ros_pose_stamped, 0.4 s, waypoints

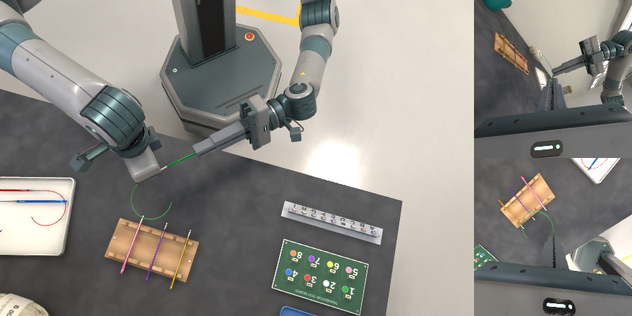R 638 -463 1018, 0 0 -100, -100 0 0, 2. L 638 -350 1007, 0 -100 0, -25 0 97, 4. Camera 947 -423 1775, -31 17 -94, 48 88 0
right_pose: {position: {x: 0.6379, y: -0.4631, z: 1.0175}, orientation: {x: 0.706, y: -0.708, z: 0.001, w: 0.000}}
right_gripper: {position: 0.0024}
left_pose: {position: {x: 0.6384, y: -0.3496, z: 1.0072}, orientation: {x: 0.701, y: -0.091, z: 0.088, w: 0.701}}
left_gripper: {position: 0.0039}

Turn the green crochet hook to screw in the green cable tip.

right_pose: {position: {x: 0.6381, y: -0.4631, z: 1.0169}, orientation: {x: 0.703, y: -0.711, z: 0.001, w: -0.002}}
right_gripper: {position: 0.0000}
left_pose: {position: {x: 0.6383, y: -0.3491, z: 1.0066}, orientation: {x: 0.704, y: -0.062, z: 0.061, w: 0.705}}
left_gripper: {position: 0.0000}
